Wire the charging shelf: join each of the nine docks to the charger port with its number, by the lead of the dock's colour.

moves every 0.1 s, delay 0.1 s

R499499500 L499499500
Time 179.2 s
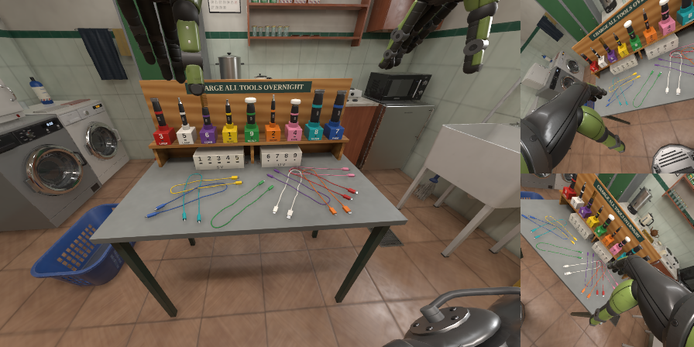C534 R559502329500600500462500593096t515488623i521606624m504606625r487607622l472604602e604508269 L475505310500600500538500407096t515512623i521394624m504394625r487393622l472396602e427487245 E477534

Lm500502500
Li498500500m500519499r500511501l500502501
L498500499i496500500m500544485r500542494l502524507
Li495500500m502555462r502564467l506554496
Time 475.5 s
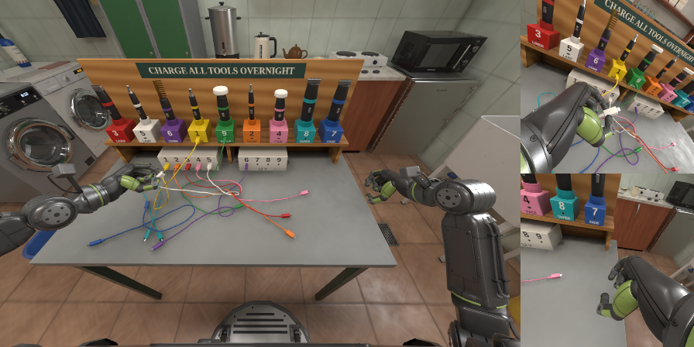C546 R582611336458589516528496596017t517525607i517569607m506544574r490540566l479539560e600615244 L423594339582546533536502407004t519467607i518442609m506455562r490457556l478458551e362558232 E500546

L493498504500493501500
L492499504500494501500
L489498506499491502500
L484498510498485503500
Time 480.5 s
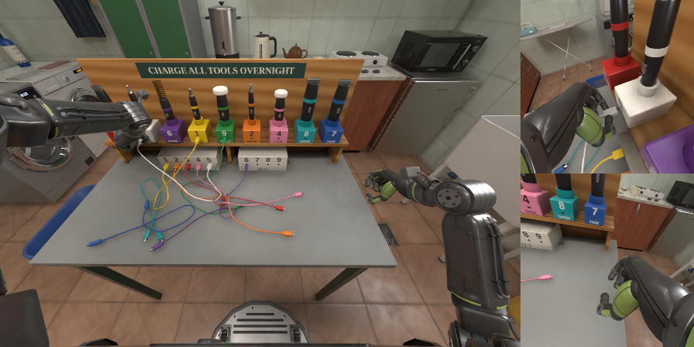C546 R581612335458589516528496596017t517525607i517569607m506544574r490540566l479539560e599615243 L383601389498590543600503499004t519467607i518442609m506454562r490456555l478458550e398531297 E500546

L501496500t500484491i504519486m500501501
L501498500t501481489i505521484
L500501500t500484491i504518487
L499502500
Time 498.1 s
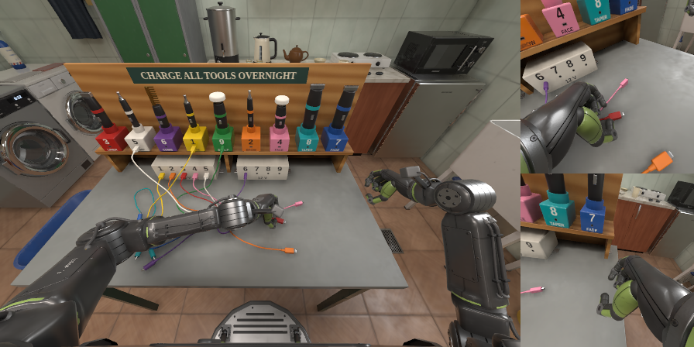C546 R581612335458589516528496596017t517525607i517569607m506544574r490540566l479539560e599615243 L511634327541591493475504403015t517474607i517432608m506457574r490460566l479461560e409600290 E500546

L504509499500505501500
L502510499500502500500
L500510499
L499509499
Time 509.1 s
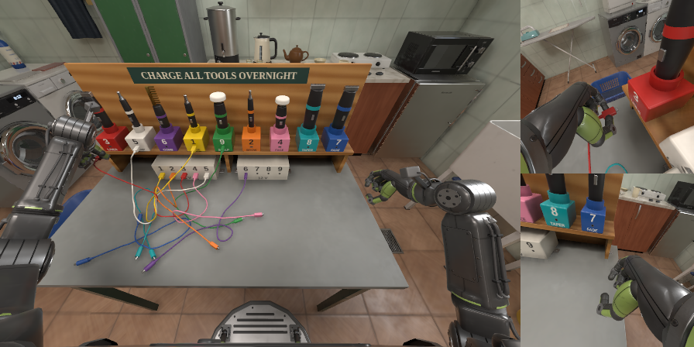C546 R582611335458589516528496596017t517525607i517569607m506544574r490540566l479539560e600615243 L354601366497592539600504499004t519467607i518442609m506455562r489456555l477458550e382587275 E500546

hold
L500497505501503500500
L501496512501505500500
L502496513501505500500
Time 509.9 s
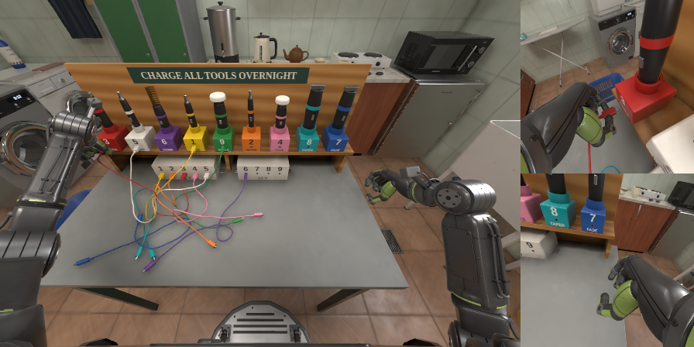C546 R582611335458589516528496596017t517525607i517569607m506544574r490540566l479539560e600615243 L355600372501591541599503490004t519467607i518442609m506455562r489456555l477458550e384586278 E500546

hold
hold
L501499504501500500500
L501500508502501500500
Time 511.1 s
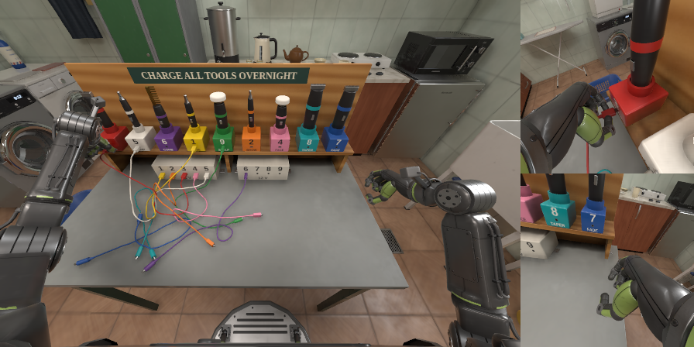C546 R582611335458589516528496596017t517525607i517569607m506544574r490540566l479539560e600615243 L355601376502590543599503490004t517467607i519442609m506455562r489456555l477458550e386585281 E500546

L500500499
L500498500
L501497500500499500500
L502497501500498500500
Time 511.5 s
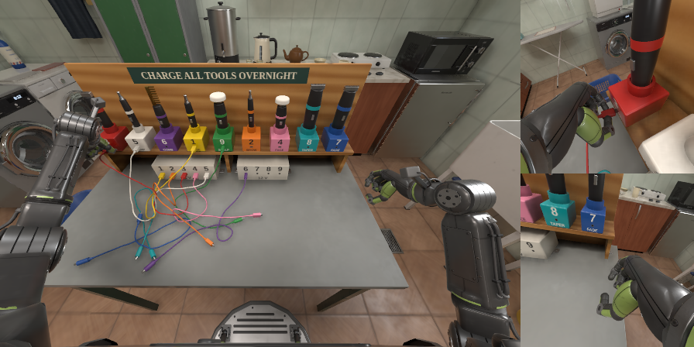C546 R582611335458589516528496596017t517525607i517569607m506544574r490540566l479539560e600615243 L355601376501590543599503490004t516467607i518442609m506455562r489456555l477458550e386585281 E500546

L502498502t503481489i505520486
L502499503501499500500t503478486i505523482
Lt505476484i506525480
L502499502500500500500t506473481i507527477
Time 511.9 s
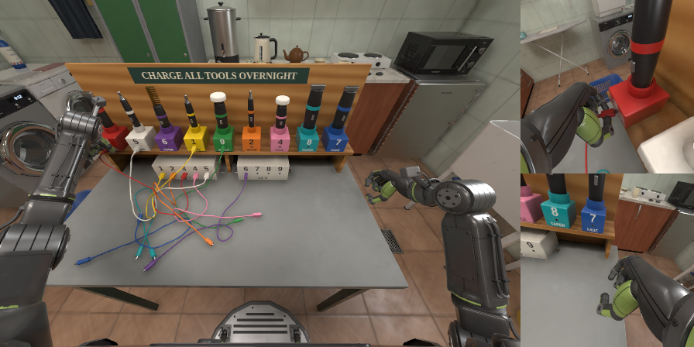C546 R582611336458589516528496596017t517525607i517569607m506544574r490540566l479539560e600615244 L355601377500590543600503492004t515467607i518442609m506455562r489456555l477458550e387585282 E500546

Lt506471478i507529473
Lt507470477i508530472
L502499501
L501499497
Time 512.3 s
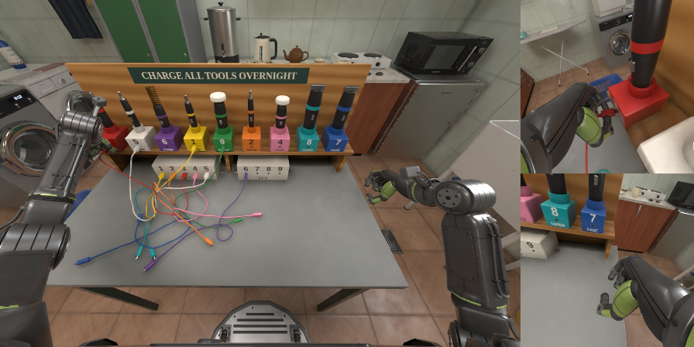C546 R582611336458589516528496596017t517525607i517569607m506544574r490540566l479539560e600615244 L355601377500590543600503492003t515466606i518441609m506455562r489456555l477458550e387585282 E500546

L501499491
L500499488t506472479i508530473
L500498489t504475482i507527477m500500499r500500499l501500499
L500499493t503479486i506524482m500499498r500499498l500499499
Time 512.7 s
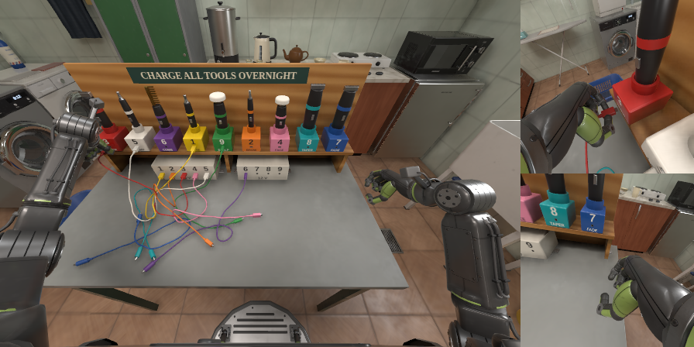C546 R582611335458589516528496596017t517525607i517569607m506544574r490540566l479539560e600615243 L355601373500590543600503492003t517466607i518441609m506455562r489456555l477458550e384587278 E500546

L501499497t502483489i505521485
Lt501486491i504518488r500500499
Lm500501501r500500501l501501501
L500499499
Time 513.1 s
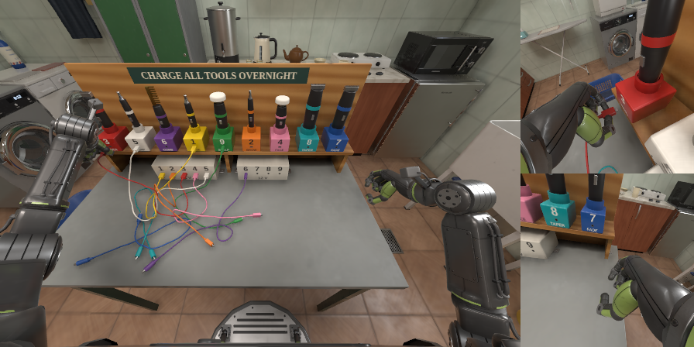C546 R582611335458589516528496596017t517525607i517569607m506544574r490540566l479539560e600615243 L356601372501590543600503492004t517467607i518442609m506454560r490456554l477457549e384587278 E500546

hold
hold
hold
L500497504501498500500
L500495509501497500500
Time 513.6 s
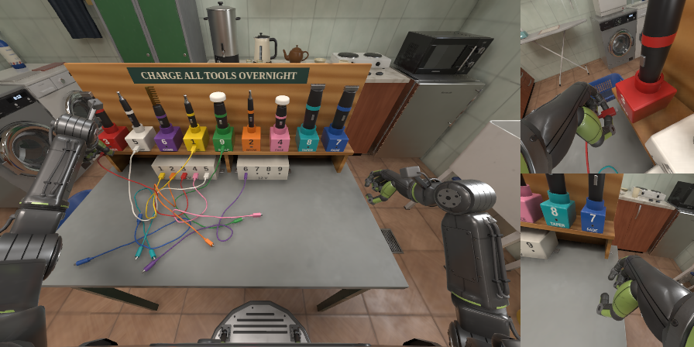C546 R582611335458589516528496596017t517525607i517569607m506544574r490540566l479539560e600615243 L355601373500590543600503493004t517467607i518442609m506455561r490456555l478458550e385587279 E500546

L501496509501498500500
L501498505
L501497501
L502496500
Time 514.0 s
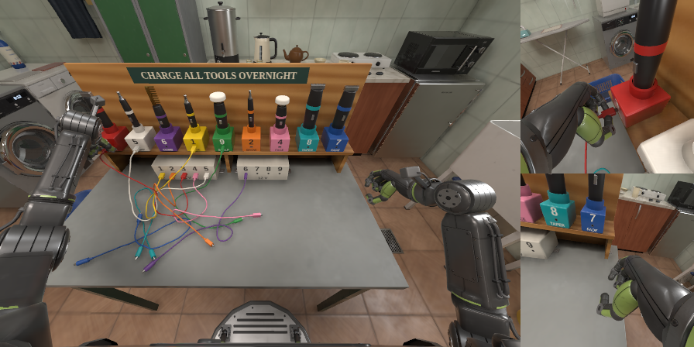C546 R582611335458589516528496596017t517525607i517569607m506544574r490540566l479539560e599615243 L355600376499590544600503495004t517467607i518442609m506455561r490456555l478458550e386586281 E500546

L501498500
L500501500
L499503500t502484491m500500501r500501500e498498499
L498503500t502483490i504519487
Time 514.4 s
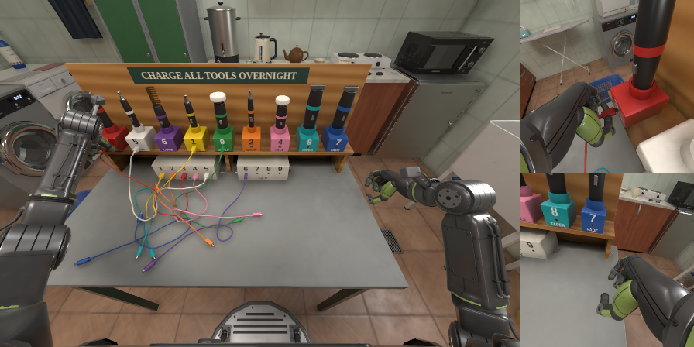C546 R582611335458589516528496596017t517525607i517569607m506544574r490540566l479539560e600615243 L355600376499590544600503495004t517467607i518442609m506455561r490456555l478458550e386585282 E500546

L498503500t503480488i505521485
L499502500t503477485i505524482
hold
L501497500
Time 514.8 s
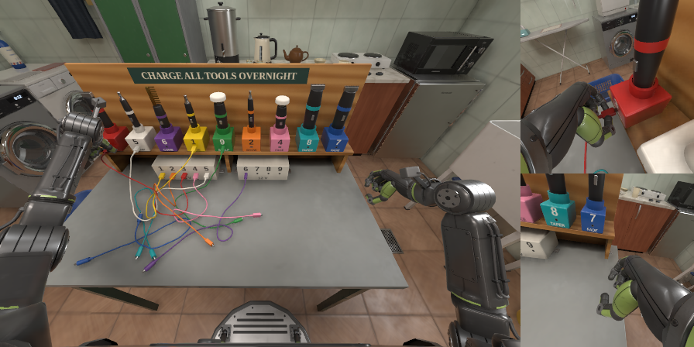C546 R582612336458589516528496596017t517525607i517569607m506544574r490540566l479539560e599616243 L355601376499590544600503495004t517467607i518442609m506455562r490457556l478458550e386586281 E500546

L502496501500499500500t504474483i506526479
L502496502500498500500t505472480i507528476
L502497503t505469476i507529472
L502498503500499500500
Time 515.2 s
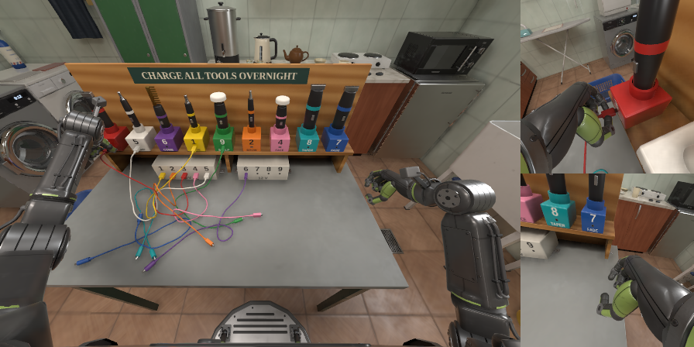C546 R582612336458589516528496596017t517525607i517569607m506544574r490540566l479539560e600616244 L355601377499590544600503497004t516467607i518441609m506455562r490457556l478458550e387585283 E500546

hold
Lt507471478i508531472
L502497502
hold
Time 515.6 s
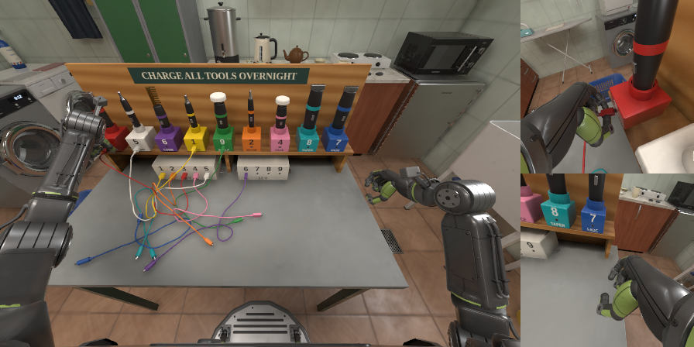C546 R582612336458589516528496596017t517525607i517569607m506544574r490540566l479539560e600616244 L355601377498590544600503498003t516465606i518440609m506455562r490457556l478458550e387585283 E500546

hold
L504496503501499500500
L505495505501497500500
hold
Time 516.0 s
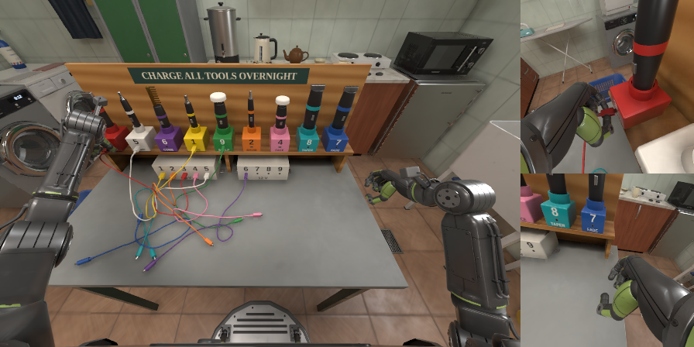C546 R582611336458589516528496596017t517525607i517569607m506544574r490540566l479539560e600616244 L355601377498590544600503500002t516464606i518439609m506455562r490457556l478458550e388585284 E500546

L503498503
hold
L502499502
hold
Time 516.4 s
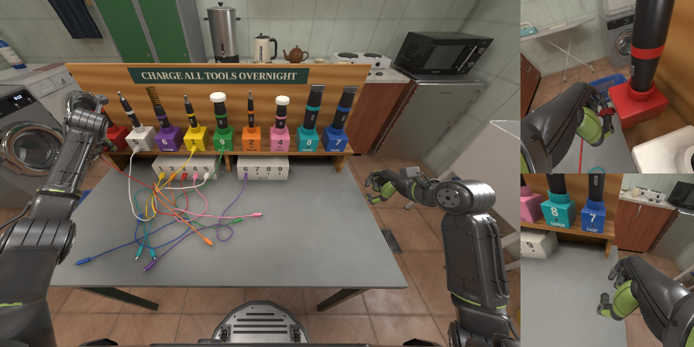C546 R582611336458589516528496596017t517525607i517569607m506544574r490540566l479539560e600616244 L356600378497590544600503501002t517464606i518439609m506455562r490457556l478458550e388585285 E500546

hold
L503499503500500500500
L504498504500499500500
L504498504500499500500
L504498505500499500500
L504499505
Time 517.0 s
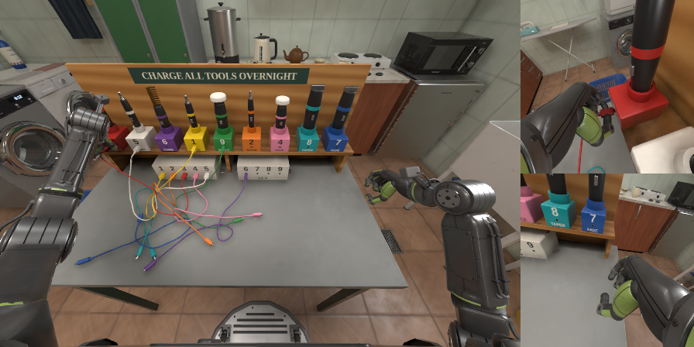C546 R582611336458589516528496596017t517525607i517569607m506544574r490540566l479539560e600616244 L356600378496590544600503503002t516464606i518439609m506455562r490457556l478458550e389584286 E500546

L503500506501500500500
L502502506
L502502506500500500500
L503501505499499500500
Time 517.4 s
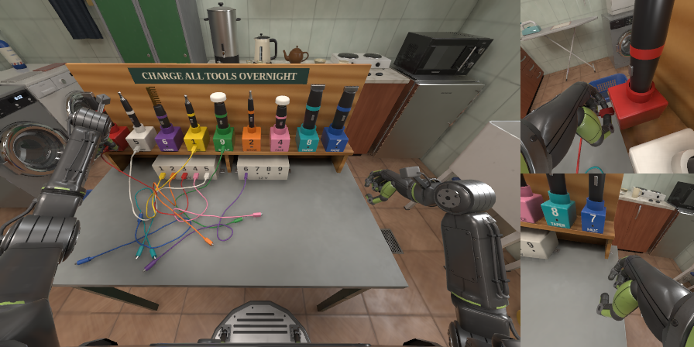C546 R582611336458589516528496596017t517525607i517569607m506544574r490540566l479539560e600616244 L356601379495590544600503504002t517464606i518439609m506455562r490457556l478458550e390584287 E500546

L504499504500498500500t506473480i509533471
L504498505500500500500
L503497505500503500500
L503498505
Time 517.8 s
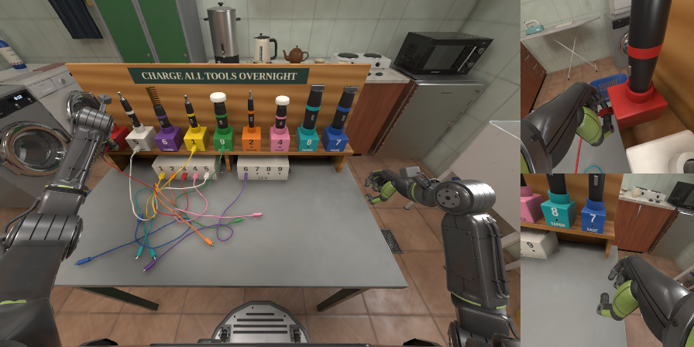C546 R582611336458589516528496596017t517525607i517569607m506544574r490540566l479539560e600616244 L356601379495590543600503506002t517463606i518438609m506455562r490457556l478458550e391584287 E500546

hold
hold
L502498503
L501498501
L501498500500502500500
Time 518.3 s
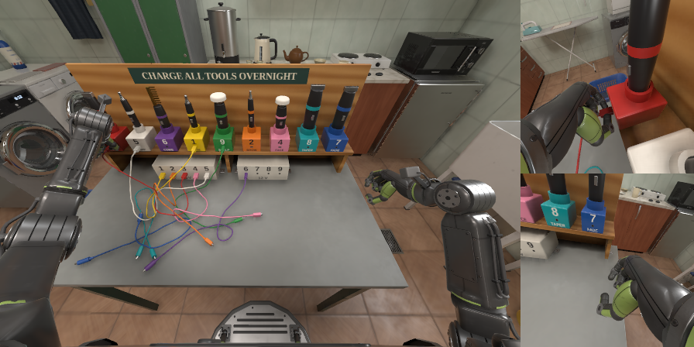C546 R582611336458589516528496596017t517525607i517569607m506544574r490540566l479539560e600616244 L356601379495590544600503505002t517464606i518438609m506455562r490457556l478458550e390584287 E500546

L500497499500502500500
L500497499
L500497498
hold
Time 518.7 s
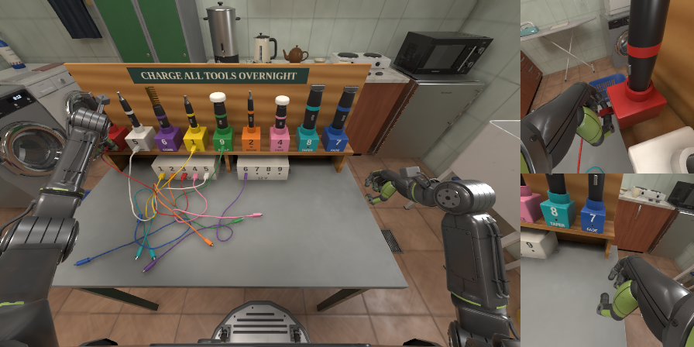C546 R582612335458589516528496596017t517525607i517569607m506544574r490540566l479539560e600616243 L356601378496590544600503503002t517464606i518438609m506455562r490457556l478458550e389585285 E500546

hold
L501498499t504480487i506527481
L502498499t502493496i502511495
Lt500501500i500499500
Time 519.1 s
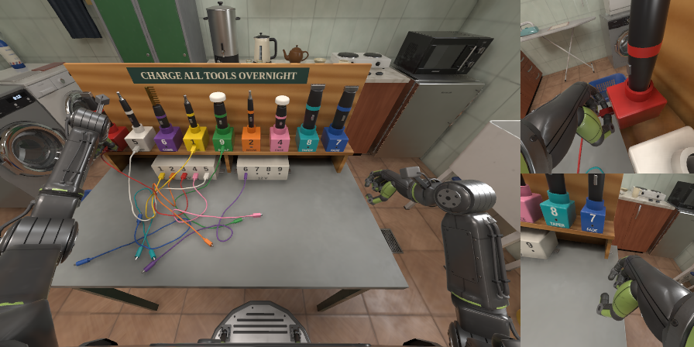C546 R582612335458589516528496596017t517525607i517569607m506544574r490540566l479539560e600616243 L356601378496590544600503503002t518464606i518439609m506455562r490457556l478458550e389585285 E500546

L503497499t499503500i499496500
L503493497t499505500i499494499
L502489493t500502500i500499499m500501503r500501502l500501501
L501488488t500508500i500494499m500501505
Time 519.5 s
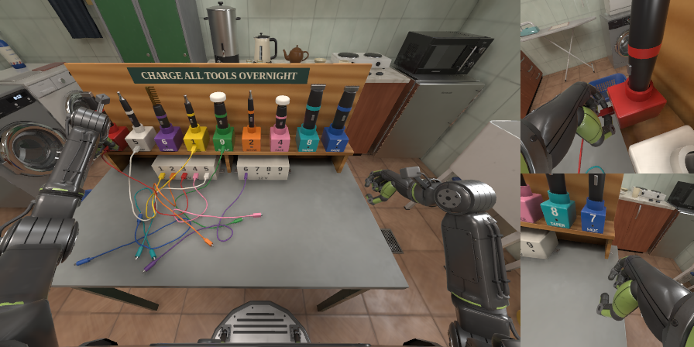C546 R582612335458589516528496596017t517525607i517569607m506544574r490540566l479539560e600616243 L357599377496590544600503503008t517468606i517434609m506455562r490457556l478458550e389584284 E500546

L500490482i500496499m500500506r500502506l501502505
L499491474m500500506r500501504l501503505
L499493466m500500506l501501506
L498494462500499500500m500501505r500500502e480503469
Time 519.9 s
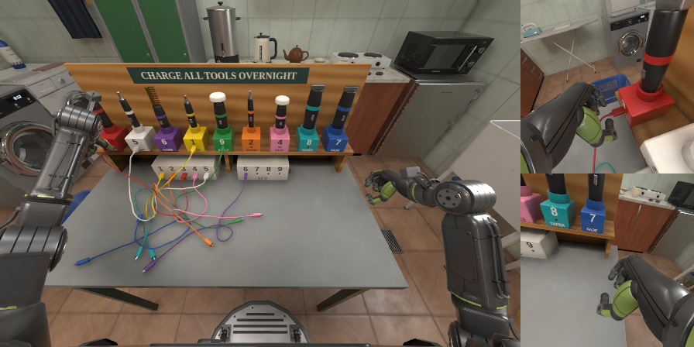C546 R582612335458589516528496596017t517525607i517569607m506544574r490540566l479539560e599616243 L356595368496590544600503503017t517475606i517431608m506456570r490459561l478461555e383587276 E500546

L497495460500498500500r500500502l500499503
L495497458500494499500r500500502l500500502
L492500458500491499500m500500501r500500502
L490502461500489500500r500500502
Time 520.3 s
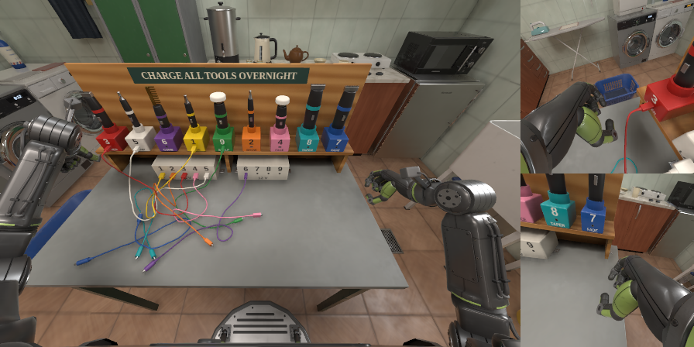C546 R582611335458589516528496596017t517525607i517569607m506544574r490540566l479539560e600616244 L355594351493589544600503509016t517475606i517431608m506457574r490459563l478460559e375587263 E500546

L490503464500489500500r500500502
L492503472500490500500
L495501480500493500500r500501501e495498487
L498500489500496500500
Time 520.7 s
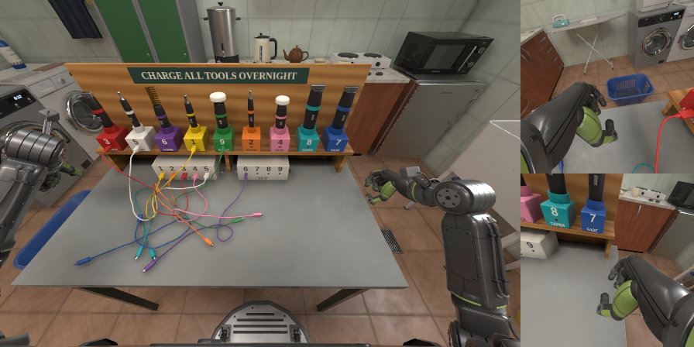C546 R582611336458589516528496596017t517525607i517569607m506544574r490540566l479539560e600616244 L351595338487589543597503524017t517475606i517431608m506456574r490459565l478461559e373587254 E500546

hold
hold
hold
L500499500
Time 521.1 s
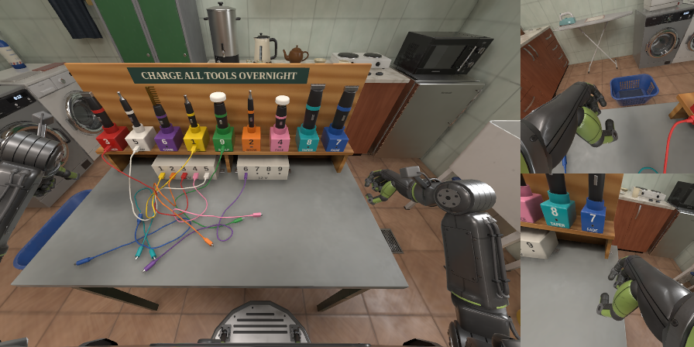C546 R582611336458589516528496596017t517525607i517569607m506544574r490540566l479539560e600615244 L350595336486589543597503526017t517475606i517431608m506456574r490460566l478461559e372587253 E500546

B500499500
B497492500
B493480500
B488466499
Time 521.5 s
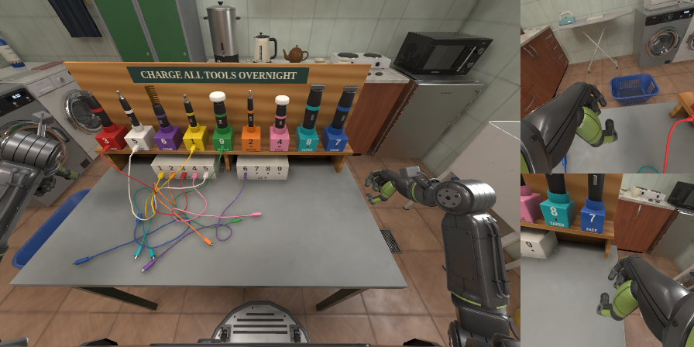C546 R582611335459590516528496596017t517525607i517569607m506544574r490540566l479539560e602615243 L351597336486589543597502526017t517475606i517431608m506456574r490460566l478461559e375587253 E500546

B484454499
B482448499
L502498498500500500500 B482446499
L498501500 B483450499
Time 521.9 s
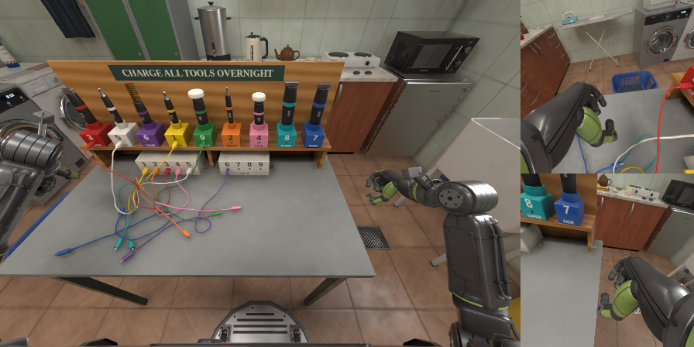C546 R582612336458589516529496596017t517525607i517569607m506544574r490540566l479539560e599615244 L350595336485589543597503526017t517475606i517431608m506456574r490460566l478461559e372587254 E500546

B485457500
B489469500
B494483499
hold
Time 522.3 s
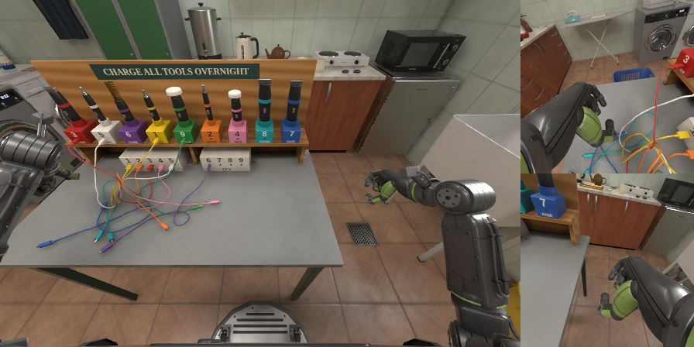C546 R580612336457589517528496596017t517525607i517569607m506544574r490540566l479539560e597616245 L349594336485589543597503526017t517475606i517431608m506456574r490460566l478461559e370587254 E500546

hold
hold
hold
hold
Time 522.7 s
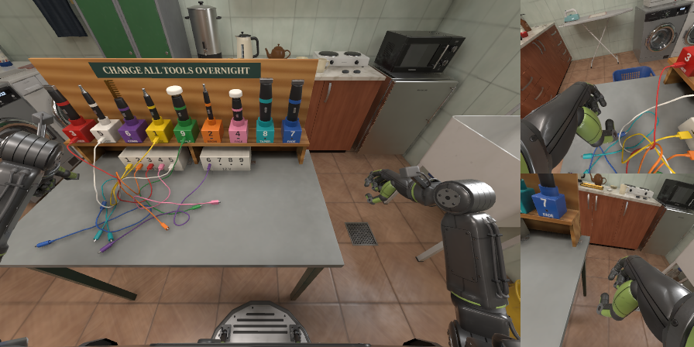C546 R582611335458589516528496596017t517525607i517569607m506544574r490540566l479539560e600615243 L350596336486589543597503526017t517475606i517431608m506456574r490460566l478461559e373587253 E500546

hold
hold
hold
hold
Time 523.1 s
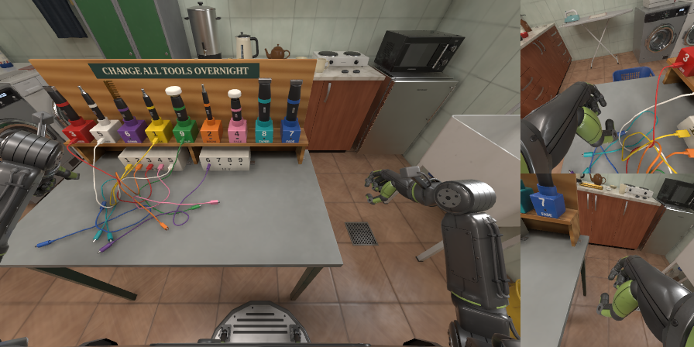C546 R582611336458589516528496596017t517525607i517569607m506544574r490540566l479539560e599615244 L350595336486589543597503526017t517475606i517431608m506456574r490460566l478461559e372587254 E500546

L501509495t500498499i500502499l501500500
L503520491t501492498i501508497m500500498r500500498l501500499
L504530487t500496499i500504499m500500499r500500499l501500500
L505536484t501490497i502509497m500500497r500499498l500500498
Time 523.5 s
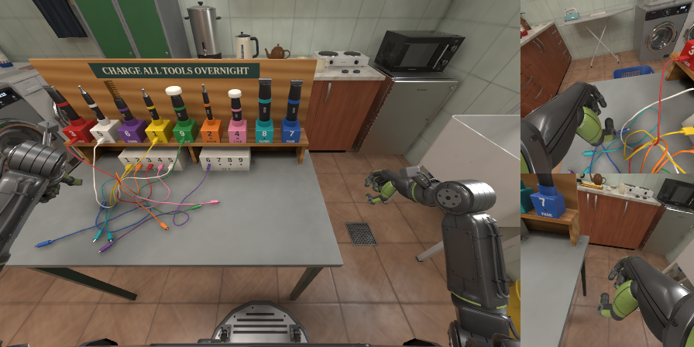C546 R582611336458589516528496596017t517525607i517569607m506544574r490540566l479539560e600615244 L351604333486589543597503526009t518470605i518436606m506456573r490460565l479461559e373591248 E500546

L505540484501499500500t499503502i499497502m500500501r500500501l500500501
L504541488e507515479
L502540494e507512486
L501536500500500501500t500503500r500500501e507511493
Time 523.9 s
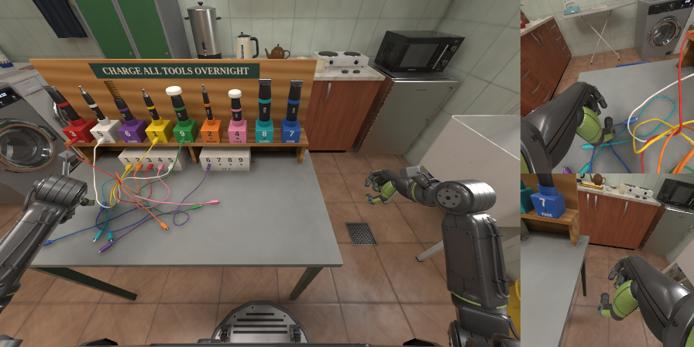C546 R582611336458589516528496596017t517525607i517569607m506544574r490540566l479539560e600616244 L352622328486589544596503526012t517472607i517433608m506457574r490460566l479461559e376598240 E500546

L500529503
L500520504
L500510503
hold
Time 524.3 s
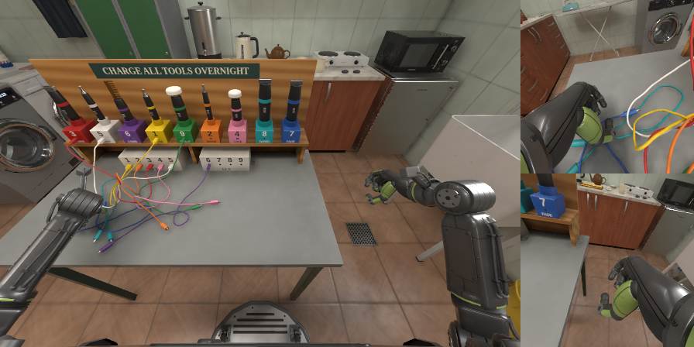C546 R582612336458589516528496596017t517525607i517569607m506544574r490540566l479539560e600616244 L352632330485589544596503526013t517473606i517433608m506456574r490460566l479461560e378601239 E500546

hold
hold
L499503507500501500500t501495500i501505500
L498508514500502500500
L499510514t500496500
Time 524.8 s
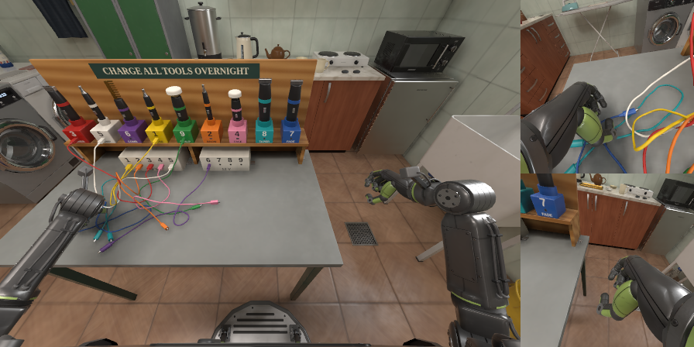C546 R582611336458589516528496596017t517525607i517569607m506544574r490540566l479539560e600616244 L351633332485589544597503525010t517471606i518435608m506456574r490460566l479461560e379602242 E500546

L499509510500501500500t500501500i500501499
L499507507t500500499i500503498m500500499r500500499l500500499
L499506506t500499500i500501500m500500501r499500500l500501500
L500503503t500499499i500503499m499500500r500500499
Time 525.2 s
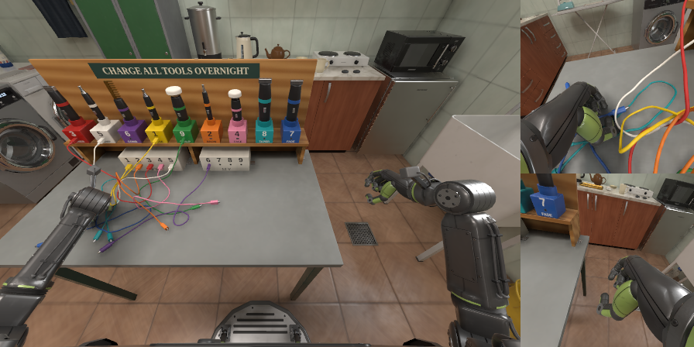C546 R582612336458589516528496596017t517525607i517569607m506544574r490540566l479539560e600616244 L351637337486589544597503524007t518469606i518439607m506457573r490460566l479461559e381604245 E500546

Lt500499501i500499501m500500501r500500501
hold
Lt500496501i500504501
hold
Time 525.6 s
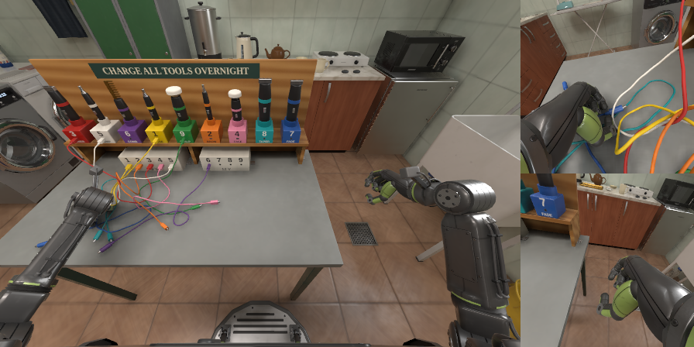C546 R582612336458589516528496596017t517525607i517569607m506544574r490540566l479539560e600616244 L351638337486589544597503524005t518468606i518438608m506457574r490460566l478461560e381604245 E500546

Lt500496500l500499500
Lt500497500i501505500
Li501505500
Li501505500
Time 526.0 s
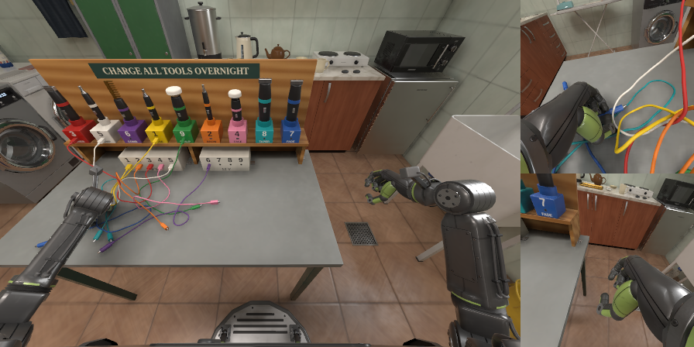C546 R582612336458589516528496596017t517525607i517569607m506544574r490540566l479539560e600616244 L351638337486589544597503524000t518463607i519445608m506457574r490460567l478461560e381604245 E500546

Lt500498500
Lt500498498i500504498m500500499r500500499l501500499
Lt501493496i501508495m500500497r500500497l501500497
Lt501490494i502511493
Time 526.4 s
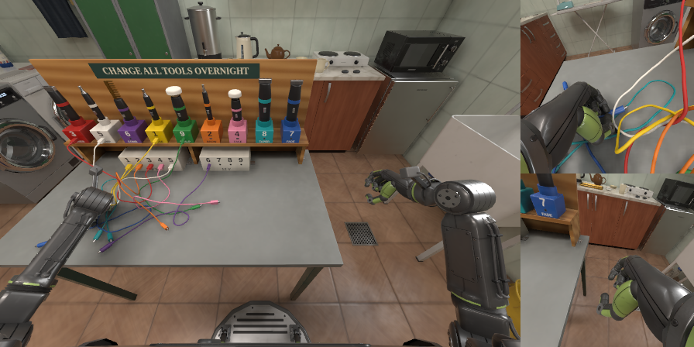C546 R582612336458589516528496596017t517525607i517569607m506544574r490540566l479539560e600616244 L351638337486589544597503524000t518463607i519447609m507457574r490460566l479461559e381604245 E500546

L500499499m500500497r500500497
L500499494m500500497r500500497l501500498
L499499489501501500500t501489494m500500497r500500497l501499498
L496498487500502500500m500500497r500500497l501500498
